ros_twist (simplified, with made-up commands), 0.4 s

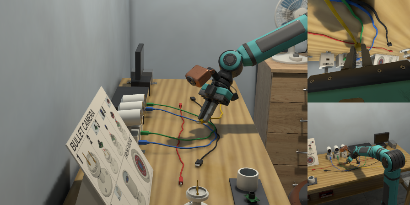R 578 383 74, 24 58 -78, -92 38 0, 14. Base. Camera 117 1820 617, 40 -86 -31, -91 -42 1

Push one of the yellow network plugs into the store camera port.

twist: {linear: {x: 0.115, y: 0.033, z: -0.001}, angular: {x: 0.01, y: 0.01, z: -0.74}}
gripper: {position: 0.000}
cmd_vel: {linear: {x: 0.000, y: 0.000}, angular: {z: 0.000}}
